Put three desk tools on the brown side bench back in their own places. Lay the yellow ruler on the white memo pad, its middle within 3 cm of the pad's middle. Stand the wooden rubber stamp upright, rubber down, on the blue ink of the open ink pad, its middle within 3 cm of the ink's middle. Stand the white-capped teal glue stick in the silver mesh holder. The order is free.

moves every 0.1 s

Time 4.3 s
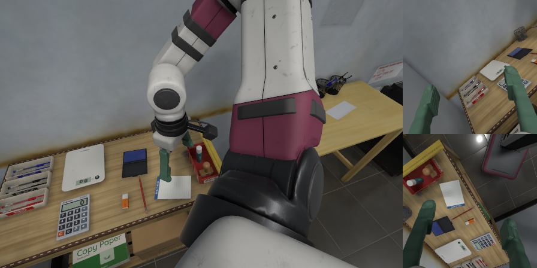C548 R484607323500600500457500410100e523509336 L360616251498507600594535499100e420604175

hold
R500500500500507500500
R500500500500519500500
R500500500500532500500
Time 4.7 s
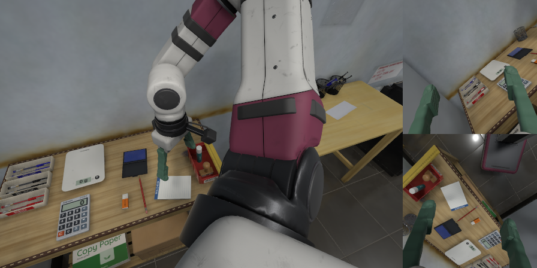C548 R484607323500600500440500420100e523509336 L360616250498507600594535499100e420604175

R500500500500542500500
R500500500500549500500
R500500500500552500500
R500500500500553500500
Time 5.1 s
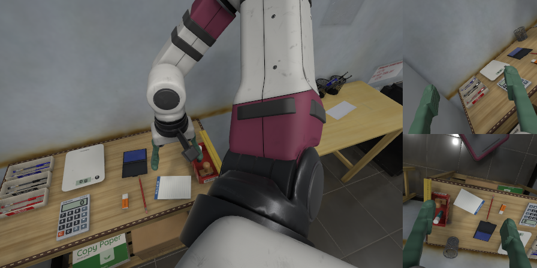C548 R484607323500600500401500483100e522509336 L360616251498507600594535499100e420604175

R500500500500553500500
R500500500500553500500
R500499500500553500500
R500499499500553500500
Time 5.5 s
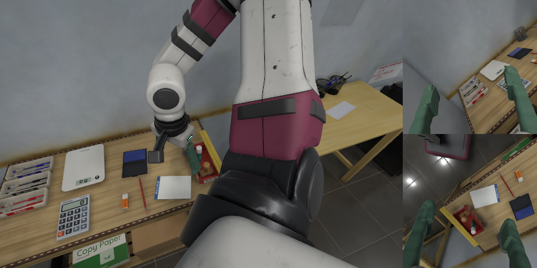C548 R484607323500600500420500560100e522509336 L360616250498507600594535499100e420604175

R501500499500551500500
R501500500500546500500
R500500500500539500500
R498504509499528501500
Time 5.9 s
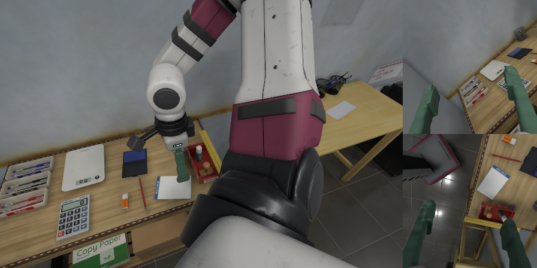C548 R484607323500600500473500596100e523509336 L360616251498507600594535499100e420604175

R495510523496517502500
R494514536494512504500
R494517544493511506500
R496517547493512508500
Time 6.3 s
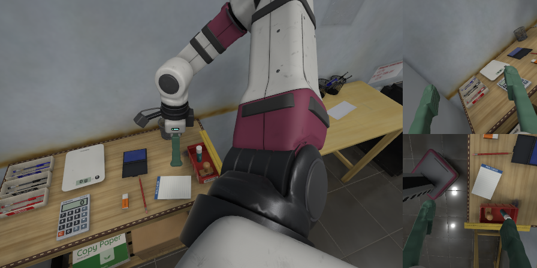C548 R481613339492599490493509599100e530519341 L360616250498507600594535499100e420604174

R498516547494513509500
R501514545496513510500
R503512543498513510500
R504510540499514511500
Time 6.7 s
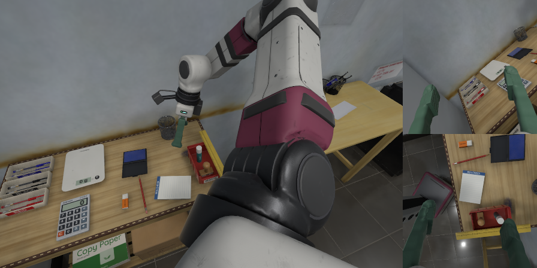C548 R482619359475596486511517598100e535527344 L360616251498507600594535499100e420604175

R506509538500514511500
R508508535502514511500
R509508532503514510473
R510508527505515510500
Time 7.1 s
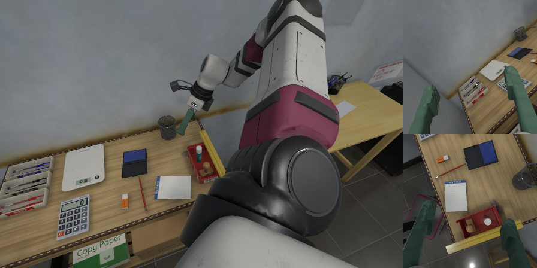C548 R485622372460591493527519594100e539531344 L360616250498507600594535499100e419604175

R510507523507515509460
R509506519508514508460
R509507516509514507461
R508507513510514506500
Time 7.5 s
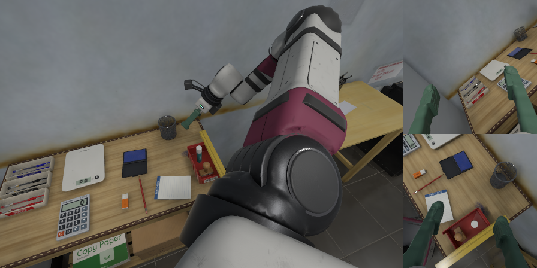C548 R490626382448584516548513587074e548536342 L360616250498507600594535499100e420604175

R508507510510513506500
R508508510510513506500
R508508510510514505500
R508508512509514504500
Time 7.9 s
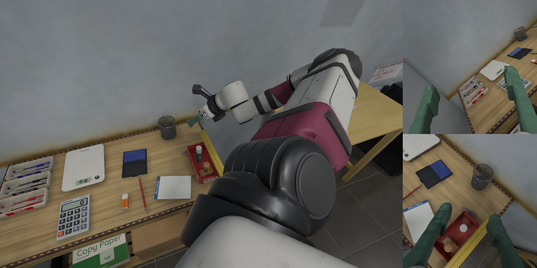C548 R494629387448576539564505577056e563551336 L360616250498507600594535499100e419604175

R508508515508515503500
R509509517508516503500
R511508517507516503500
R512507517507516503500
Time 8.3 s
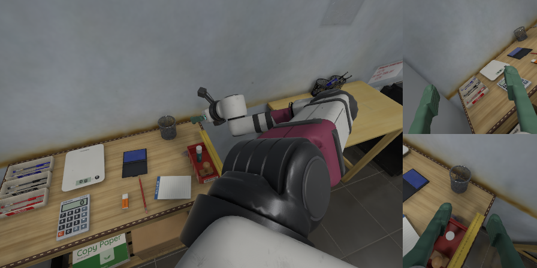C548 R498633394456569558580501560056e568569329 L360616250498507600594535499100e420604175

R513507518507516503500
R513507518506516503500
R513506517506515503500
R511505514505513502500
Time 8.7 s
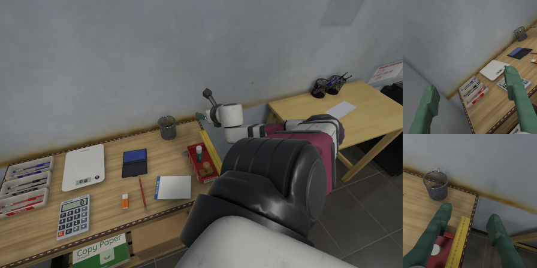C548 R504635402469561573592500539056e566582324 L360616250498507600594535499100e420604175

R508503510504510501500
R504502505503506501500
R501500502
hold
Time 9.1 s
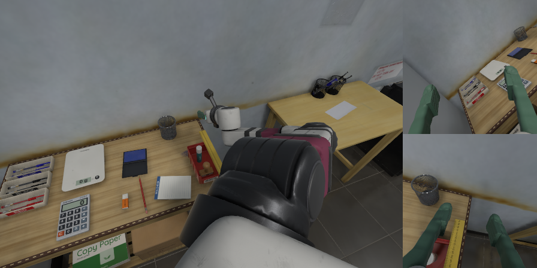C548 R505636404473558577595500532056e564587323 L360616251498507600594535499100e420604175

hold
hold
R500503499 L500502500
R500508499e500508500 L500508500e500508500
R500515500e501515501 L500515500e500517499
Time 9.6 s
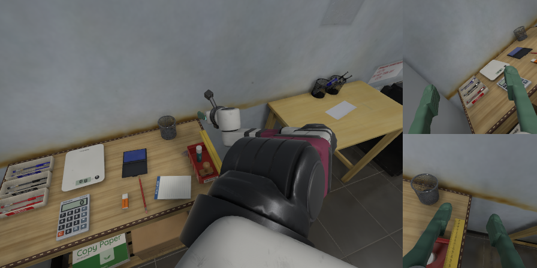C548 R505637404473558577595500532056e564589323 L360617251498507600594535499100e420605175

R500522500e500522500 L500522500e500522500
R500527500e498527498 L500527500e500521501
R500525500e498526498 L500525500e500520502
R499520500e499521500 L500520500e500519500
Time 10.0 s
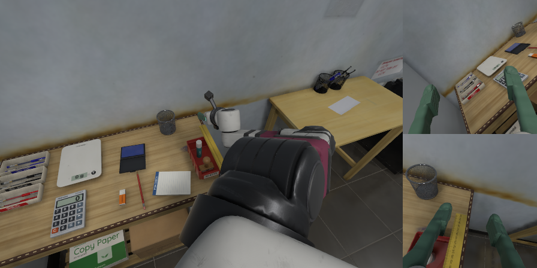C548 R506638404473558577595500532056e564590322 L360618251498507600594535499100e420605175

R500518500e500518501 L500518500e500519500
R500519500e500519501 L500519499e500519500
R500519500e500519501 L500519499e500519500
R500519500e500519500 L500519500e500519500
